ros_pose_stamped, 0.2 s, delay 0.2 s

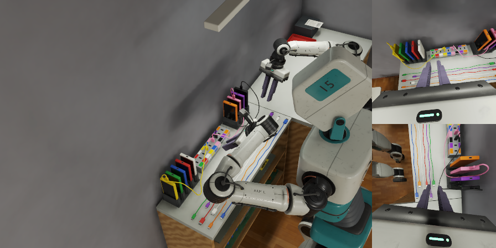R 463 -287 171, 11 26 -96, 98 -21 5, 24. L 440 105 244, 64 0 -77, 0 -100 0, 20. Base. Camera -148 1034 1544, 45 -53 -72, -83 -55 -11
right_pose: {position: {x: 0.4629, y: -0.2870, z: 0.1711}, orientation: {x: -0.766, y: -0.626, z: -0.127, w: 0.068}}
right_gripper: {position: 0.0239}
left_pose: {position: {x: 0.4398, y: 0.1052, z: 0.2444}, orientation: {x: -0.939, y: -0.002, z: -0.343, w: 0.002}}
left_gripper: {position: 0.0199}
base: {forward: 0.0000, left: 0.0000, turn_left: 0.000}

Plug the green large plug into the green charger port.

right_pose: {position: {x: 0.4805, y: -0.2914, z: 0.0794}, orientation: {x: -0.700, y: -0.714, z: -0.004, w: 0.002}}
left_pose: {position: {x: 0.4399, y: 0.1052, z: 0.2441}, orientation: {x: -0.940, y: -0.002, z: -0.342, w: 0.001}}
